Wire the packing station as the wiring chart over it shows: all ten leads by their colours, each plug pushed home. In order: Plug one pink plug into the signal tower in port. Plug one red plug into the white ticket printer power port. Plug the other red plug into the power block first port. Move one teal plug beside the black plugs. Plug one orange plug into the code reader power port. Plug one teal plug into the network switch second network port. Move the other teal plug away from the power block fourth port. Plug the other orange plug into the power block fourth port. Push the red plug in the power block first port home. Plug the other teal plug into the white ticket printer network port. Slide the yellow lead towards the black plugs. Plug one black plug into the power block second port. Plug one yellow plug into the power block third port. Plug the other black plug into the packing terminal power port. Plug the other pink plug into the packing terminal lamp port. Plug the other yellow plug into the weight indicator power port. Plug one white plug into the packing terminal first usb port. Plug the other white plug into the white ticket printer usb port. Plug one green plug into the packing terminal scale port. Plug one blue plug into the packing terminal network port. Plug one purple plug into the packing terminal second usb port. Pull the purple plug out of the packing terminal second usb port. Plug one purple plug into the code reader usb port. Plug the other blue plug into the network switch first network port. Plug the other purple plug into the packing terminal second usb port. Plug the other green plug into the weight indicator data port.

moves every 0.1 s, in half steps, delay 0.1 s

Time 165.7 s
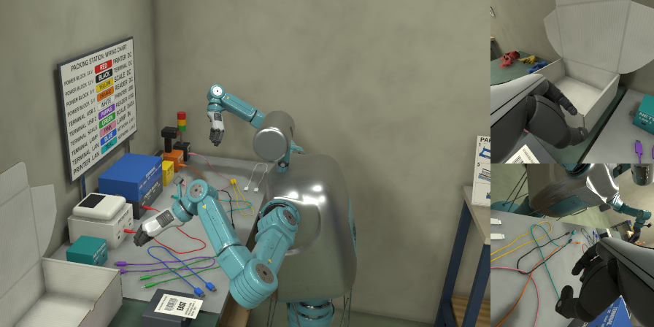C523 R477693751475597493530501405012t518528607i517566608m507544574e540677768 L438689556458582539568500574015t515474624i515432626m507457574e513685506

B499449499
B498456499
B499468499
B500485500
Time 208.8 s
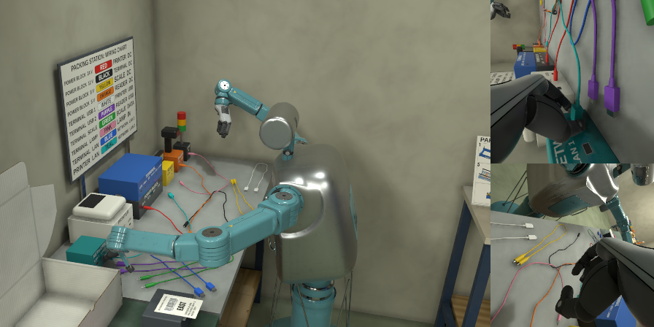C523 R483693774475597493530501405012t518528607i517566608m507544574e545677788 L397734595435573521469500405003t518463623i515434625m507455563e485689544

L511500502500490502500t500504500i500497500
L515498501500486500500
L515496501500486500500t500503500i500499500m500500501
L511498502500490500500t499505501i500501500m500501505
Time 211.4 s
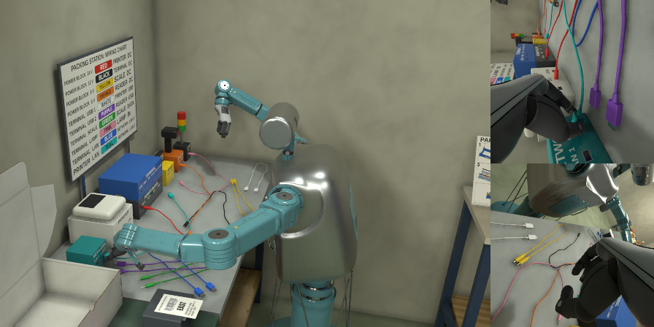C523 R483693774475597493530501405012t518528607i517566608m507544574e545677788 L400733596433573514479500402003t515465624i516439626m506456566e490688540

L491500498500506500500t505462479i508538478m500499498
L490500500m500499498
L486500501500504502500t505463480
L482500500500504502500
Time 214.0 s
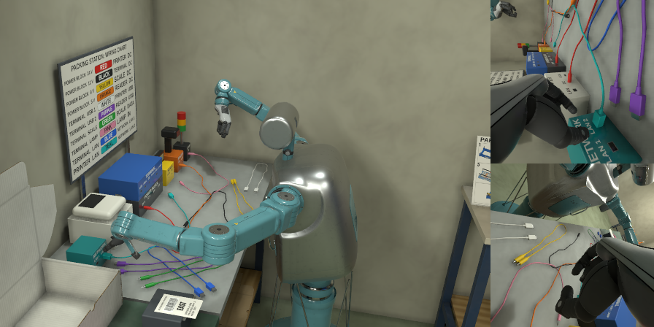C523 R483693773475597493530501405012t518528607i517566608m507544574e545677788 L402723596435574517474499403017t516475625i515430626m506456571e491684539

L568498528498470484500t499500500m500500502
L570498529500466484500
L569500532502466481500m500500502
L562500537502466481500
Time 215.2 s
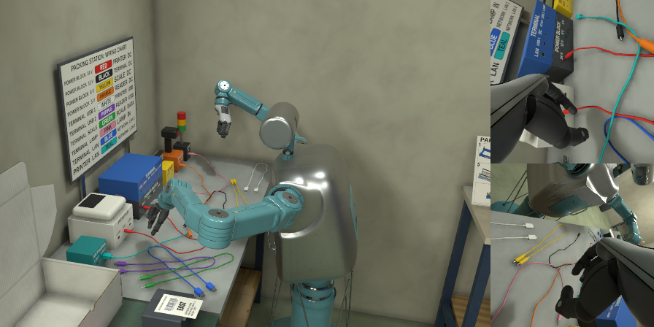C523 R483693773475597493530501405012t518528607i517566608m507544574e545677788 L430723626467593484543500410017t515475625i515431626m506456574e485673545

L517502576511464485500
L519500576511464487500
L519500576513464487500
L519500574516466488500e469484571
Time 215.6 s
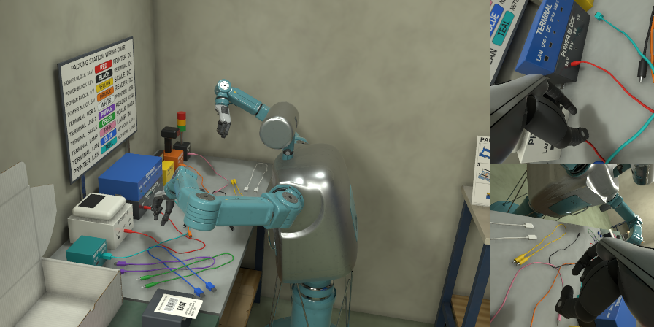C523 R483693773475597493530501405012t518528607i517566608m507544574e545677788 L435724642481597484565500424017t515475625i515431626m506456574e475668560

L519502574514466489500
L519500574514466489500
L519500574516464490500
L520502573517464492500
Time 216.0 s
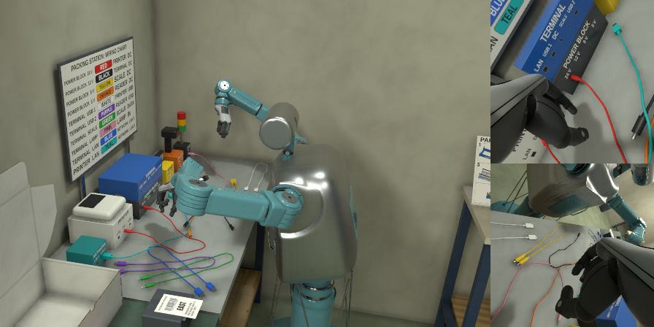C523 R483693774475597493530501405012t518528607i517566608m507544574e545677788 L439724660494600492584501446017t515475625i515431626m506456574e468666579

L520502573517466494500e486498573
L520502573517466494500e490498574
L520500571517466494500e494498575
L520502573518466496500
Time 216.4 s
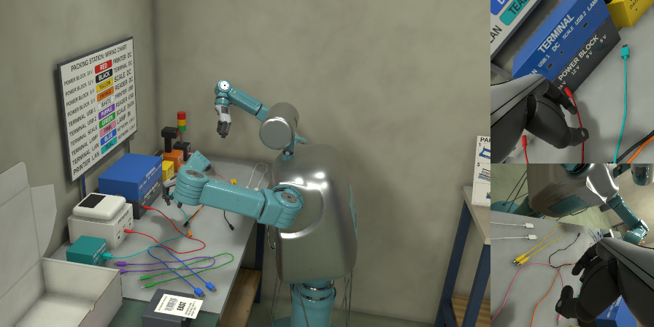C523 R483693774475597493530501405012t518528607i517566608m507544574e545677788 L443724674499600502594501466017t515475625i515431626m506456574e466666591

L520502573518464498500
L520502571520464498500
L513504569520466498500
L501506567518466500500e511514575
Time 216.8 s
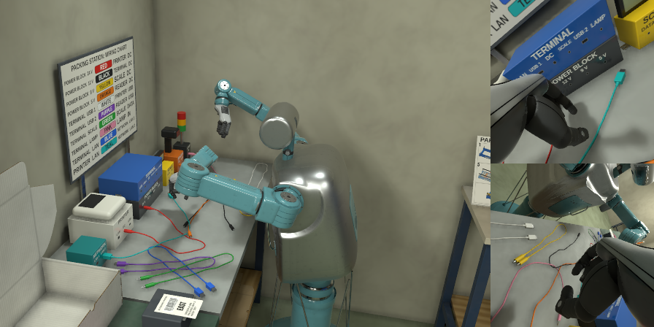C523 R483693774475597493530501405012t518528607i517566608m507544574e545677788 L448724690500599515600501492017t515475625i515431626m506456574e466667608

L484510565517466502500e514514571
L468512560517466504500e512530565
L460514558519466504500e511550559
L455514557520466506500e514564562
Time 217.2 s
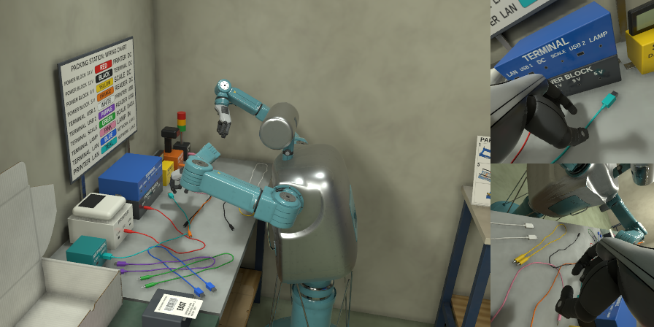C523 R483693774475597493530501405012t518528607i517566608m507544574e545677788 L445726704494596527598501517017t515475625i515431626m506456574e468672623

L456518553516468507500e520568561
L461524548514472507500e526558560
L472522533512478506500
L484518520507488505500
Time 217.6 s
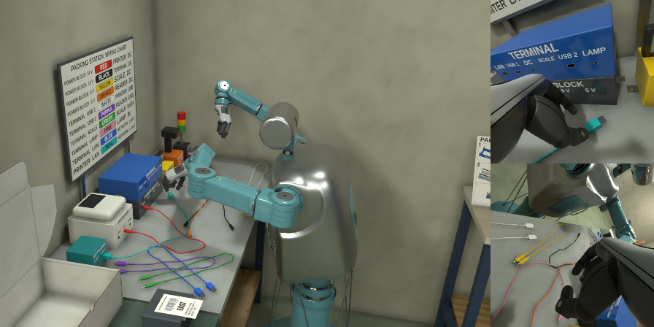C523 R483693774475597493530501405012t518528607i517566608m507544574e545677788 L435730716483592536592501540017t515475625i515431626m506456574e472685636

L490512508503494503500
L497506503
hold
L500500500
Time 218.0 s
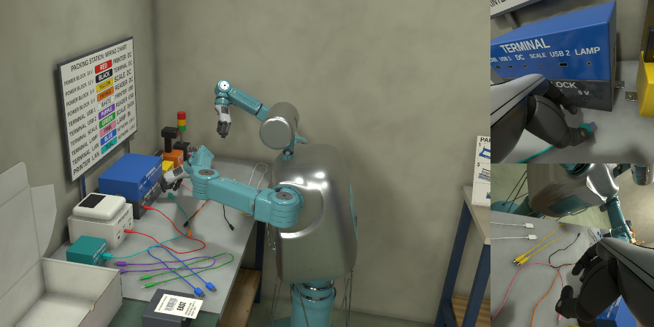C523 R483693774475597493530501405012t518528607i517566608m507544574e545677788 L433732718479590537589501546017t515475625i515431626m506456574e475687640

hold
hold
L504512499500502498500
L510526498501502496500
L508530498
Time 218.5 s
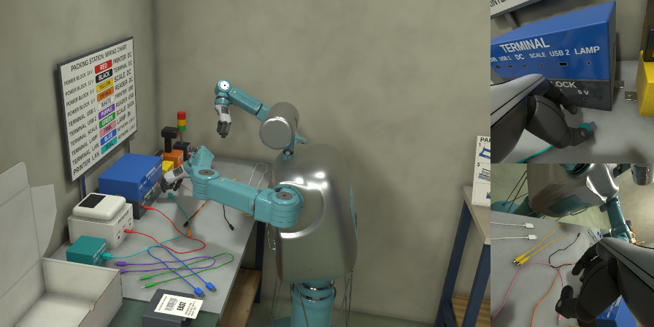C523 R483693774475597493530501405012t518528607i517566608m507544574e545677788 L433733718480590537589501545017t515475625i515431626m506456574e475688639

L504526499
L502516500e500520500
L502510500e500520500
Le500512500
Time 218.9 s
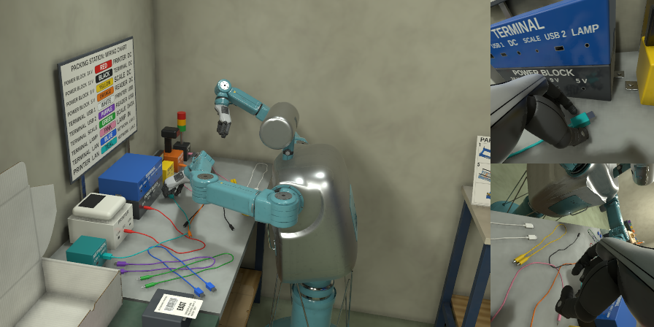C523 R483693774475597493530501405012t518528607i517566608m507544574e545677788 L435739718481591538589500545017t515475625i515431626m506456574e474692639

hold
Li500501499
hold
Lt500498500i500503500
Lt500495500i500504500
Lt500495500i500504500
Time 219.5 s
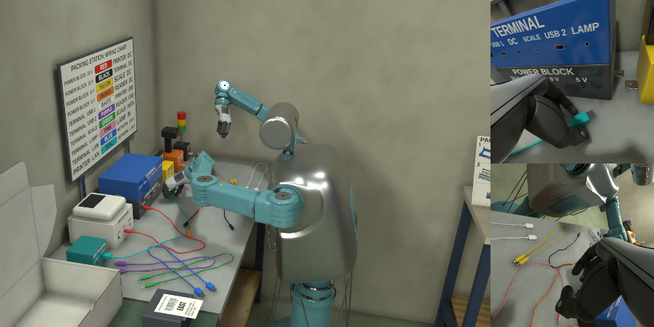C523 R483693773475597493530501405012t518528607i517566608m507544574e545677788 L435739718481590538589500545015t515474625i515432625m506456574e474693639

Lt500495500i500505500
Lt499495500i500505500
Lt499495500i500505500
Lt499494500i500505500
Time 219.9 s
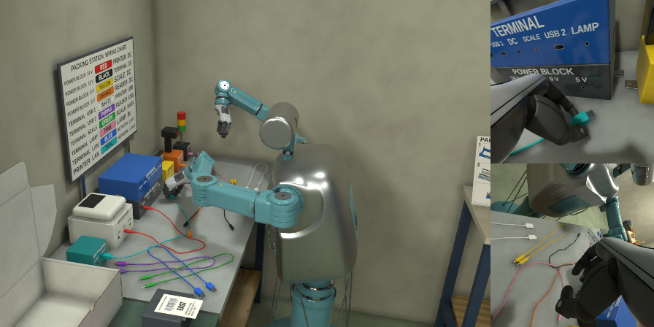C523 R483693773475597493530501405012t518528607i517566608m507544574e545677788 L435739718481590538589499545007t516470625i516438626m506456574e474693639

Lt499498499i500501500
Lt500494498i501505498
Lt500489496i502510496m500500497
Lt500485495i502513495
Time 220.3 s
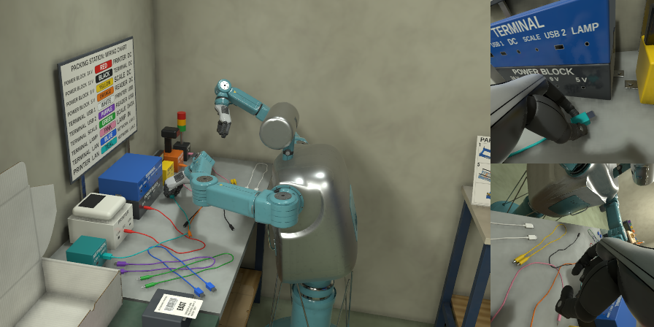C523 R483693773475597493530501405012t518528607i517566608m507544574e545677788 L435739718481590538589499545005t516468625i516440625m506456574e474693639

L498498500i502512496m500500497
L498490500t500487496m500500497
L500472500t500489497i501510497m500500497
L502458500t501493498i501507498m500500497
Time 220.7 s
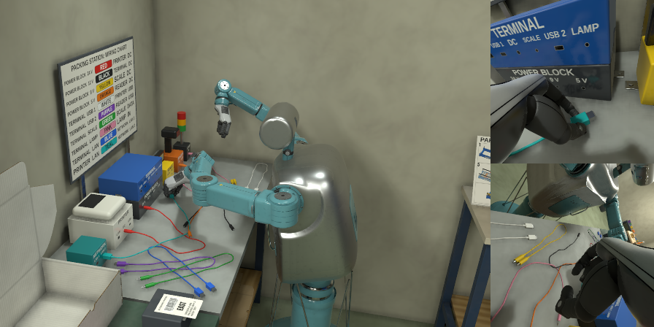C523 R483693774475597493530501405012t518528607i517566608m507544574e545677788 L434738718481591538589500545004t516467624i516440625m506456570e474693639

L500466500t501495499i501505499m500500497
Lt500495499m500500497
Li501506498m500500497
hold
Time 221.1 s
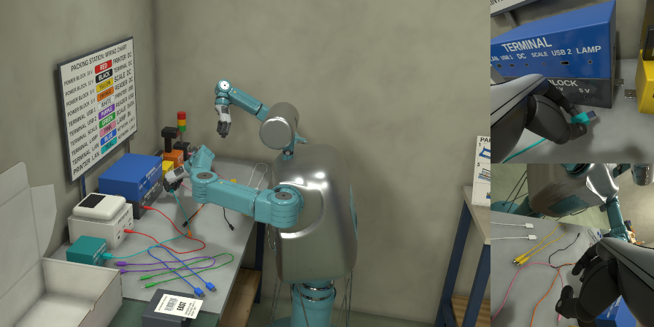C523 R483693773475596493530501405012t518528607i517566608m507544574e545677788 L435732718481591538589500545005t516468624i516440626m506456567e474690639

hold
L510498498
L521496495
L527494494
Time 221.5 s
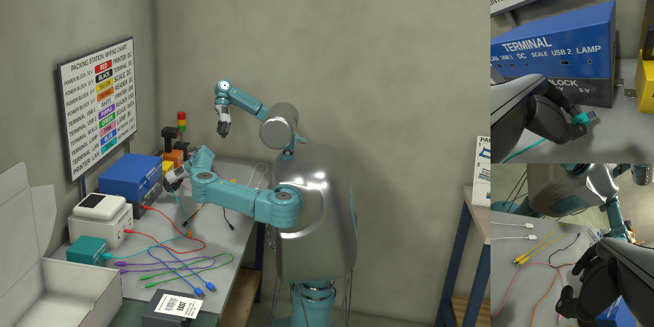C523 R483693774475597493530501405012t518528607i517566608m507544574e545677788 L435732718481591538589500545005t515468625i516440625m507456565e474690638

L527494494
L518496496t501493498i500505499m500500501
hold
hold
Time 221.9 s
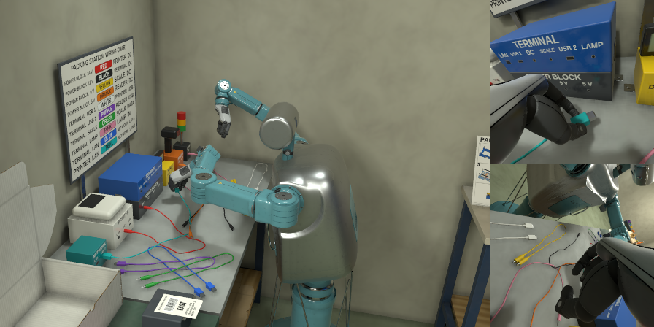C523 R483693773475597493530501405012t518528607i517566608m507544574e545677788 L441731717481590538589500545005t515468625i516440625m507456565e473690637

L514498497498506500500
L532496495498512500500
L555496490498520500500e486494474
L575498487498526500500e485492469
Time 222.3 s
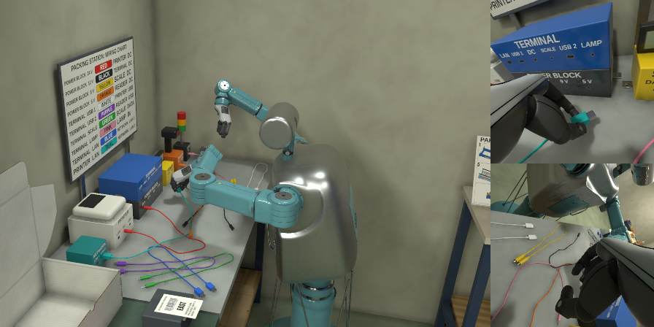C523 R483693774475597493530501405012t518528607i517566608m507544574e545677788 L445730716483591538592500540005t516467624i515439626m507456565e471689634

L591498484498532500500i501507498e485496471
L598500482498536500500t501493498i501509497m500500499e486500472
L601502484498536502500t501492498i502510497m500500498e489500480
L599504484498536502500t501490497i502511496e495500487
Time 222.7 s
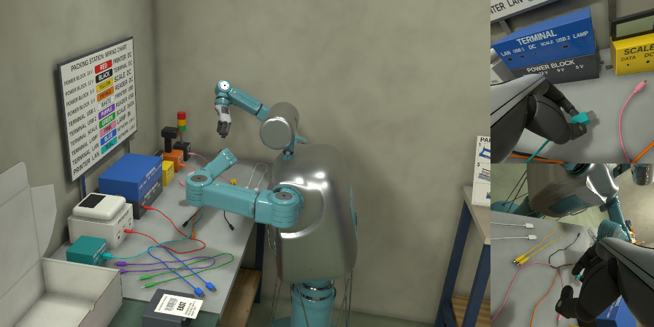C523 R483693774475597493530501405012t518528607i517566608m507544574e545677788 L462730713490591540598502520005t516467624i515439626m507456565e469689630

L587512487498534500500t501489497i502512496m500499498e498506492
L573524488498528500500t501487496i502513495e496512493
L548528493498520500500t501489497i501510497
L526526496500512498500t501493498i501506498
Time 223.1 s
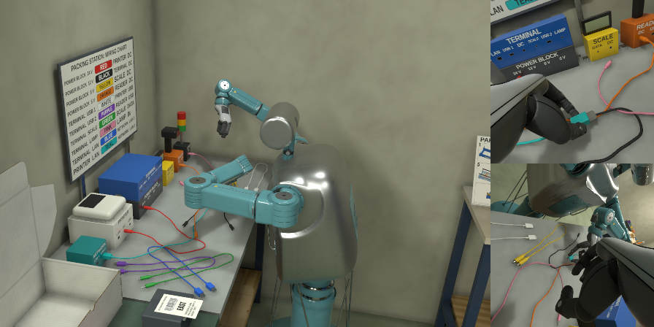C523 R483693773475597493530501405012t518528607i517566608m507544574e545677788 L481732710498591541600504496005t516467624i516440625m507455563e468690628

L512522497500506498500t501495499i501505499m500501501
L504518499
L500512500m500501502
L500508500e502516500
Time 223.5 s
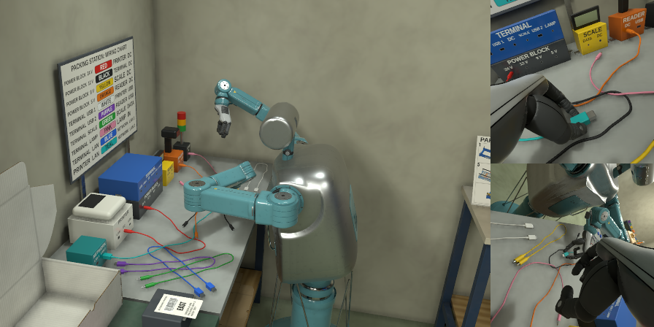C523 R483693773475597493530501405012t518528607i517566608m507544574e545677788 L484737709501591541599503491005t516468624i516440626m507455563e468692627

L500504500
hold
hold
hold
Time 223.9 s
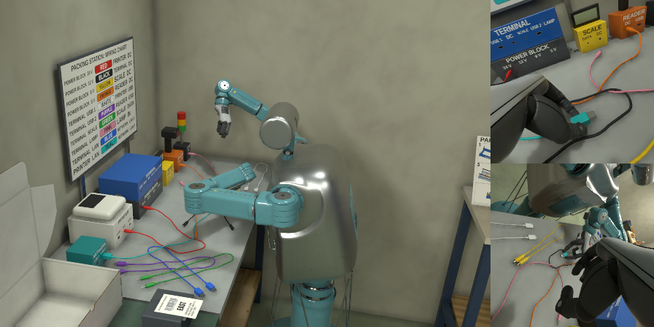C523 R483693774475597493530501405012t518528607i517566608m507544574e545677788 L484738710501591541600503491005t516468625i516440626m507456565e468695627

L500502500500500502500t500497499i500503499
L500500502t500501500i500501500
L500494502i500499500
L500484500t500502500i500498500
L500470500t500502500i500498500
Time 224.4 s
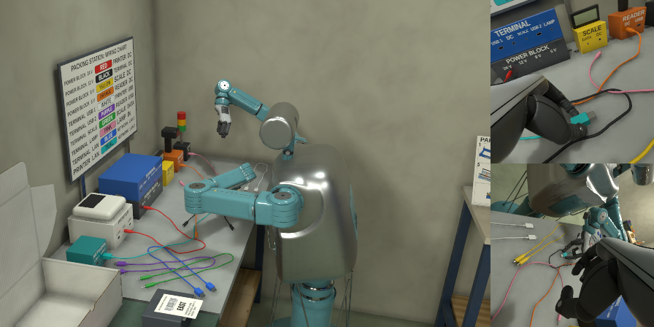C523 R483693774475597493530501405012t518528607i517566608m507544574e545677788 L484738710500591541599504491007t516469625i516439626m507456565e469694628

L500462500t500503500i500497500
L500472500t500506500i500493500m500501503
Lm500502504
Lt499503500i499496500m500500507
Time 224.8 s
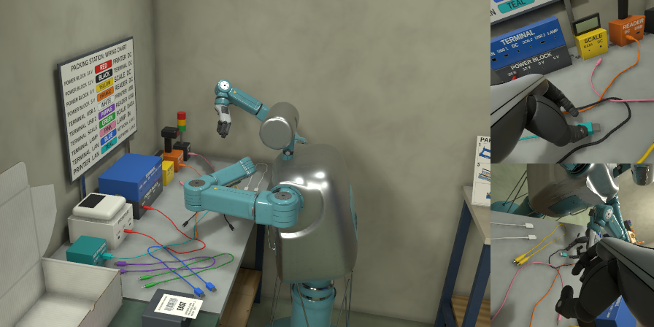C523 R483693774475597493530501405012t518528607i517566608m507544574e545677788 L484732710500591541599504491012t516472625i516435626m507456565e468692628

Lm500499506
L500498498m500500502
L496488493498504500500m499500502
L493474485494510501500m499500502
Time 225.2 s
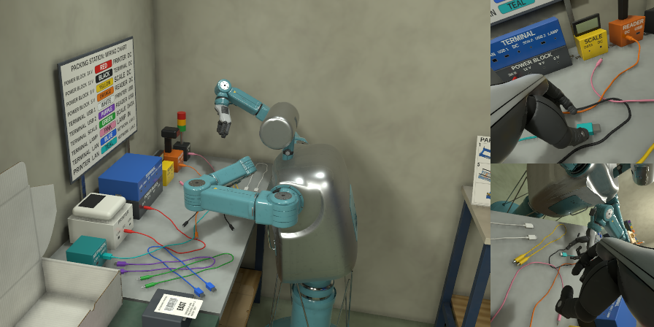C523 R483693774475597493530501405012t518528607i517566608m507544574e545677788 L484731710500591541599504491017t515475625i515431626m507457572e468691627

L488454474488520501500
L485438462484528502500e482450449
L484426454482530504500e485440444
L483424453480532504500
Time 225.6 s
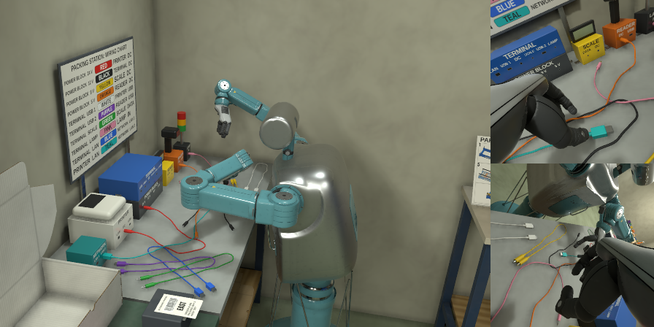C523 R483693774475596493530501405012t518528607i517566608m507544574e545677788 L482723704504594534597504477017t515475625i515431626m506457574e466685621

L480426449479534507500
L480432445479534507500
L480446437481534508500
L476462430482534510500
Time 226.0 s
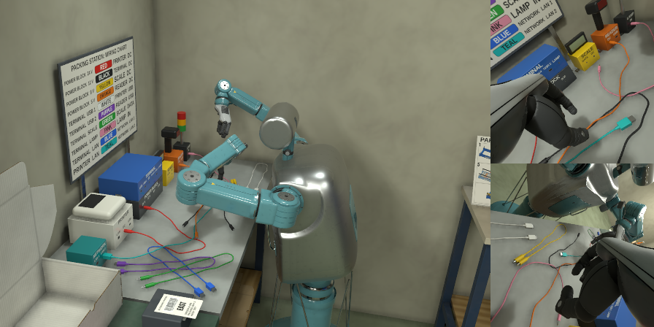C523 R483693774475596493530501405012t518528607i517566608m507544574e545677788 L478707693506598519589504454017t515475625i515431626m506457574e464674608

L472474420482532512500
L473482416482532512500
L473486414482534512500e510500408
L473488414483534514500
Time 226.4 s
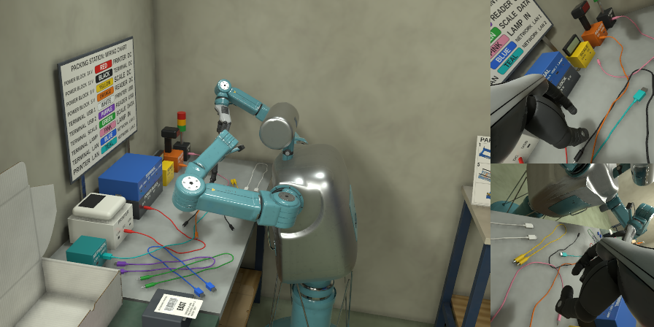C523 R483693774475596493530501405012t518528607i517566608m507544574e545677788 L472701673499600504573503432017t515475625i515431626m506457574e465673586

L475486413485534516500
L474488412487534515500
L472488412487532515500
L474488412487532517500
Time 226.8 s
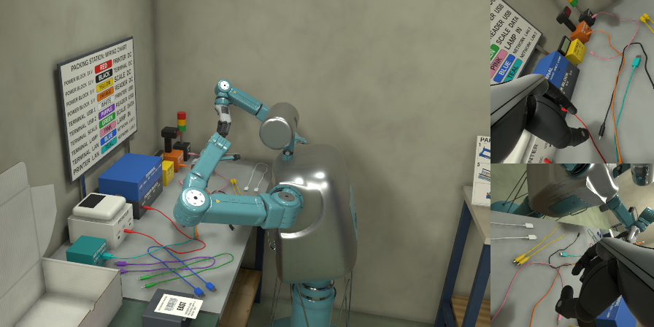C523 R483693774475596493530501405012t518528607i517566608m507544574e545677788 L467698657489599496556503417017t515475625i515431626m506457574e468675571

L474486412488534519500
L474488410490534519500
L474488410492534518500e563518416
L474488410492534520500
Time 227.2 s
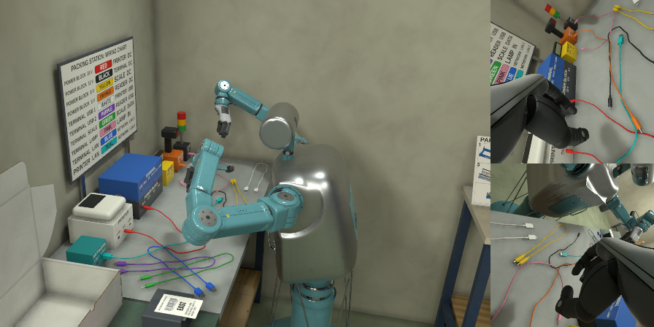C523 R483693774475596493530501405012t518528607i517566608m507544574e545677788 L461695638475596493534502406017t515475625i515431626m506457574e478679553

L474486410495534522500
L474488410495534522500
L473488408497534521500
L474488410497532521500
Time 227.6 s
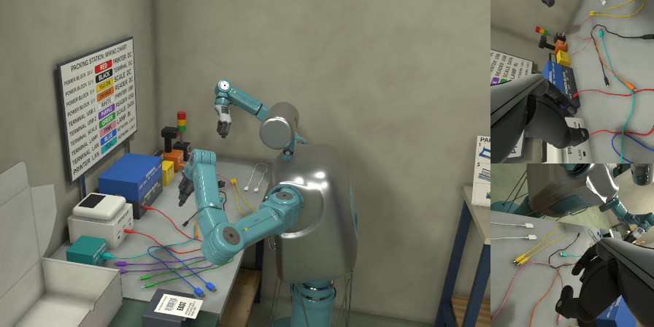C523 R483693773475597493530501405012t518528607i517566608m507544574e545677788 L454692616457590499506502400017t515475625i515431626m506457574e498684534

L474488412499532521500
L476490419500530518500
L482494436499524515500
L488496457500516510500
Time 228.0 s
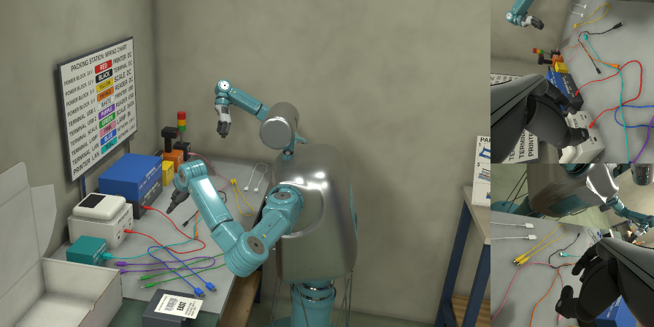C523 R483693773475596493530501405012t518528607i517566608m507544574e545677788 L449690601447584509486501401017t515475625i515431626m506457574e509684528

L493498479
hold
hold
hold
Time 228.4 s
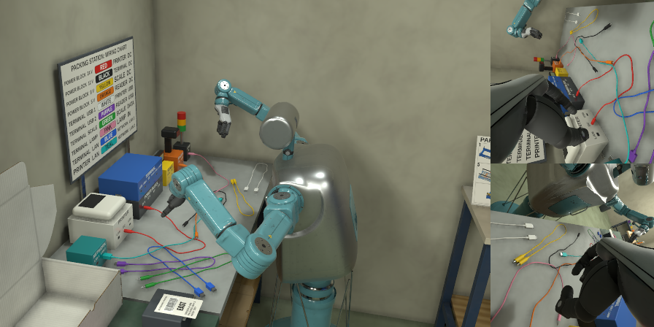C523 R483693773475597493530501405012t518528607i517566608m507544574e545677788 L447689595444582513478501402017t515475625i515431626m506457574e512684527

hold
R498504484500496500500
R496510462500488500500
R491518434498480502500
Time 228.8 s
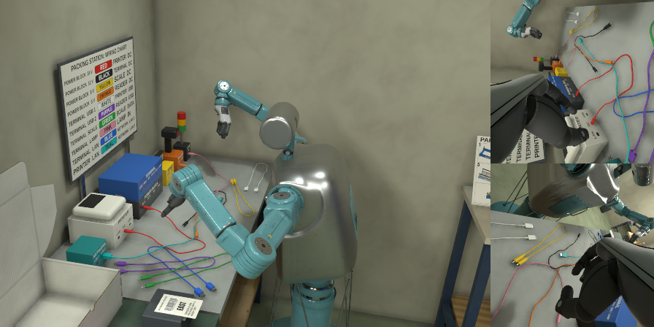C523 R483694770475597492534501406012t518528607i517566608m507544574e544678788 L447689595444582513479501402017t515475625i515431626m506457574e512684527

R487524413498474502500
R486530399498470502500
R486530390498468502500
R486530390497468503500
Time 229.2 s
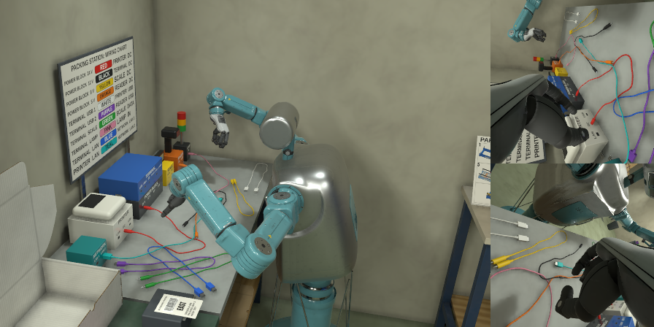C523 R480699752475596487550501413012t518528607i517566608m507544574e541679787 L447689595444582513479501402017t515475625i515431626m506457574e512684527

R486530390496466501500
R486530390496466501500e441502472
R485530389497468503500
R486530390497468503500
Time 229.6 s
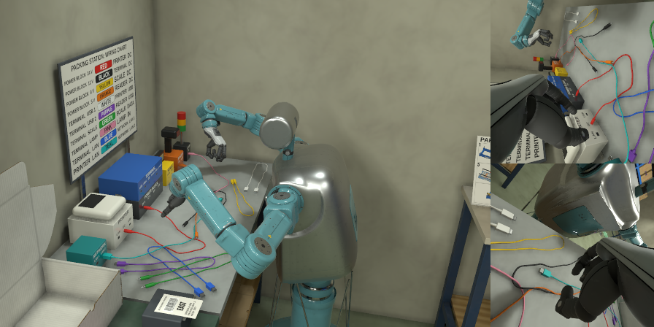C523 R477705728478596480569501428012t518528607i517566608m507544574e529681782 L447689595444582513479501402017t515475625i515431626m506457574e512684527

R486530390497468503500
R486530390497466503500
R486530390496466501500
R484530391496468501500
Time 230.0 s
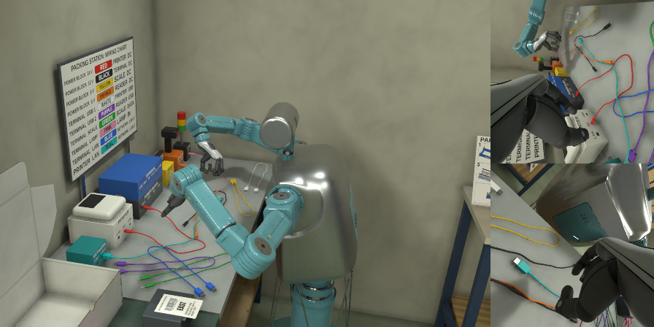C523 R475712705483595473585501447012t518528607i517566608m507544574e514682772 L447689595444582513479501402017t515475625i515431626m506457574e512684527

R484530391496468501500
R486530390497468503500
R486530390498468502500
R486530390498468500500
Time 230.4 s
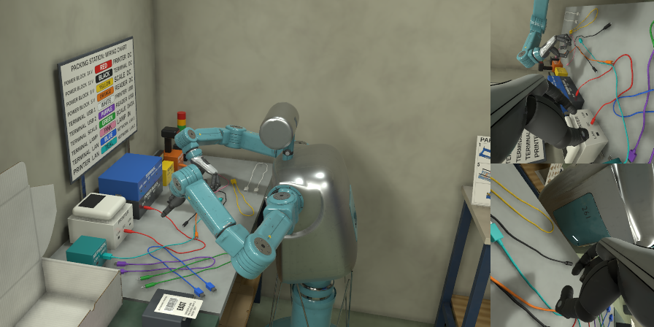C523 R471719678490594468596500472012t518528607i517566608m507544574e496686748 L447689595444582513479500402017t515475625i515431626m506457574e512684527

R486530390496468501500
R484532393496468501500
R487534394496468501500e480494375
R487542407497470503500e489484377
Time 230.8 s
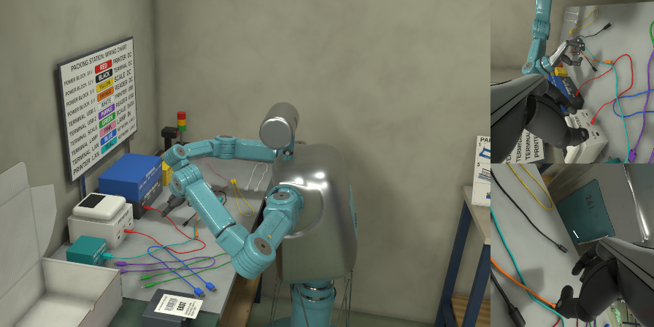C523 R469725658499593464600499493012t518528607i517566608m507544574e490687729 L447689595444582513479500402017t515475625i515431626m506457574e512684527

R489548423497474503500e500492391
R491546451498482502500e508506424
R494536475498490502500
R496520491
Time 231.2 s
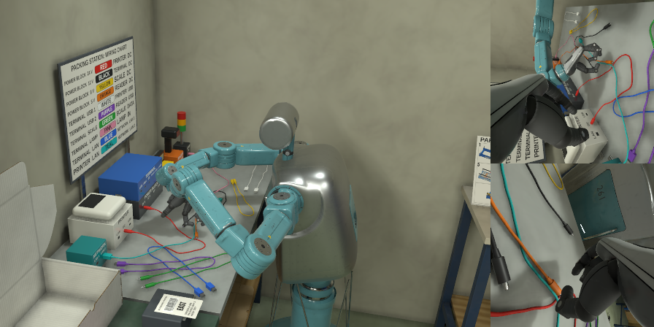C523 R467734644504593463600499510012t518528607i517566608m507544574e489687706 L447689595444582513479501402017t515475625i515431626m506457574e512684527

hold
hold
hold
R513512503
R522526505500502500500
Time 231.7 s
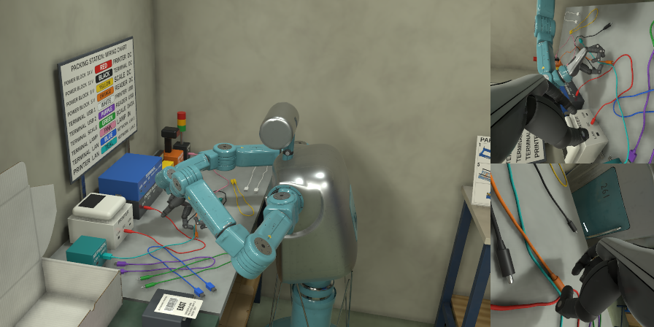C523 R467736643504593463599500511012t518528607i517566608m507544574e489688704 L447689595444582513479501402017t515475625i515431626m506457574e512684527

R515526505
R507518503
R506512501
R510512500t500499500
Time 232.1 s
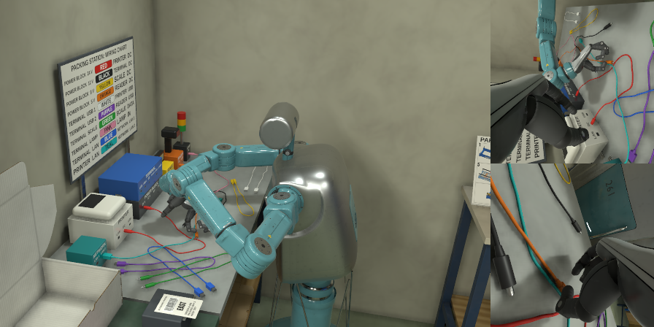C523 R470740644503593463600500510011t517528606i517566608m507544574e489690709 L447689595444582513479501402017t515475625i515431626m506457574e512684527

R513512501t500498501
R513514501
R511514502t501497503
R508516500
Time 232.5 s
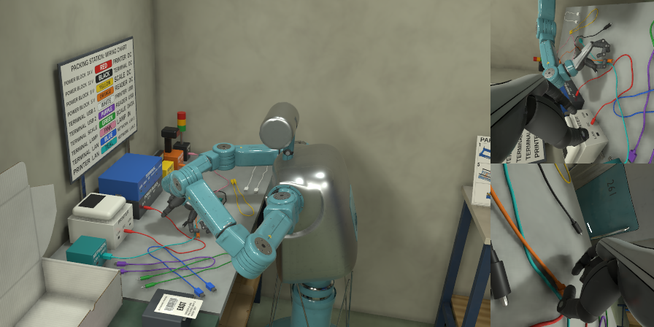C523 R472741644503593463600501509011t516529604i517566608m507544574e489690711 L447689595444582513479501402017t515475625i515431626m506457574e512684527

Rt503497504
Rt503497504
hold
Rt504496505
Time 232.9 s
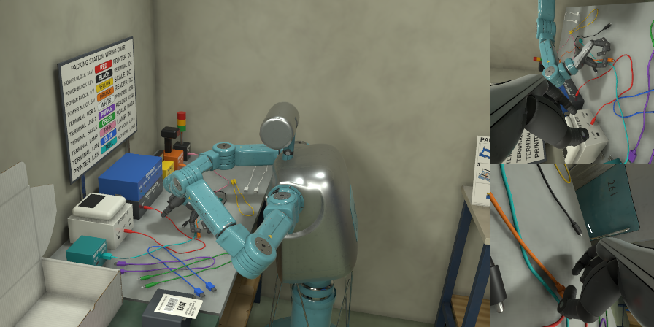C523 R473741644502593463600501510011t515529603i517566608m507544574e489690712 L447689595444582513479501402017t515475625i515431626m506457574e512684527

hold
R506512499t505495506
R510510500
R513512501t505495506
